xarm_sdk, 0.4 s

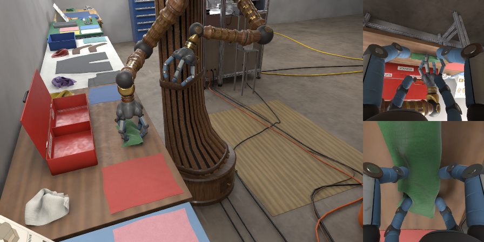R -44 -678 872, 1 0 -100, 100 5 1, 87, tips 0 -54 178, 53 1 177, 0 53 178, -52 0 178. L 28 -360 1050, -21 -53 -82, 87 27 -40, 79, tips 0 50 179, 50 0 179, 0 -50 179, -50 0 179. Base. Camera 726 -1552 1599, -42 75 -51, 88 47 -3
right.set_servo_cartesian([-44.3, -677.6, 872.1, 179.6, 0.1, 92.7])
right.set_gripper_position(378)
right.move_thumb(0.0, -54.0, 177.8)
right.move_index(53.2, 1.0, 177.5)
right.move_middle(0.4, 52.6, 177.6)
right.move_ring(-52.4, 0.1, 177.5)
left.set_servo_cartesian([28.4, -360.4, 1049.7, -153.8, 24.0, 118.6])
left.set_gripper_position(346)
left.move_thumb(0.0, 49.5, 178.8)
left.move_index(49.8, -0.1, 179.0)
left.move_middle(-0.1, -49.6, 179.0)
left.move_ring(-49.7, 0.1, 178.8)
base.move(0.0, 0.0, 0.0)

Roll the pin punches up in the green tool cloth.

right.set_servo_cartesian([-44.9, -678.0, 871.6, 179.6, 0.1, 92.7])
right.set_gripper_position(436)
right.move_thumb(0.0, -59.6, 178.6)
right.move_index(59.8, 0.0, 178.5)
right.move_middle(0.4, 59.8, 178.7)
right.move_ring(-59.6, 0.1, 178.5)
left.set_servo_cartesian([28.3, -360.5, 1049.7, -153.9, 23.9, 118.6])
left.move_thumb(0.0, 49.1, 178.7)
left.move_index(49.6, -0.1, 178.9)
left.move_middle(-0.1, -49.1, 178.9)
left.move_ring(-49.2, 0.1, 178.7)
